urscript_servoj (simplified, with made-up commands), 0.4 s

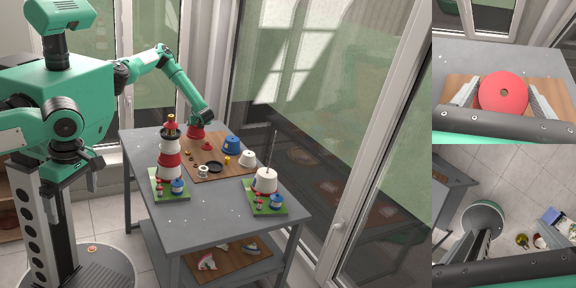R joints 141 73 -119 125 -67 99 -130, 412 -358 427, 0 0 -100, 0 -100 0, 110. L joints 66 94 -104 106 -130 97 151, 249 728 117, -47 63 -62, 79 61 1, 83. Torso joints 712. Base. Camera 874 -805 945, -27 83 -50, 93 36 11
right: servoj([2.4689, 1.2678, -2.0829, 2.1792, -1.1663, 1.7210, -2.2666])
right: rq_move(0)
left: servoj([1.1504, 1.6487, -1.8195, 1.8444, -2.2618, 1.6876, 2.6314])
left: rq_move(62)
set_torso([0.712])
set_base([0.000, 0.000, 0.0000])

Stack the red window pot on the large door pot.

right: servoj([2.4703, 1.2680, -2.0819, 2.1784, -1.1648, 1.7225, -2.2669])
left: servoj([1.1974, 1.6832, -1.7938, 1.9967, -2.4375, 1.6916, 2.4528])
left: rq_move(80)
set_torso([0.711])
set_base([0.000, 0.000, -0.0003])
